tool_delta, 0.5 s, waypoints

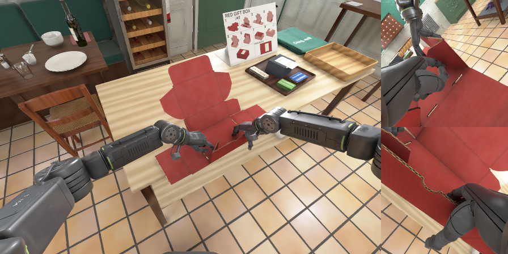R 217 615 433, 2 99 -15, -52 14 84, 81, tips 13 -7 103, 18 88 105, 3 89 106, -11 90 102, -23 87 86. L 42 617 384, 16 99 5, -95 17 -27, 0, tips 28 -65 80, 24 -92 102, 4 -34 54, -9 -32 50, -18 -32 46. Base. Head 0 50. Camera 1418, 0 77 64, 100 0 0

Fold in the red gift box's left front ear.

R499497508504501501487i500502500m499490501r500500500l500501500 L513555490508493470500t500501500i501499499m500500501r500500500l500500500 B500500500
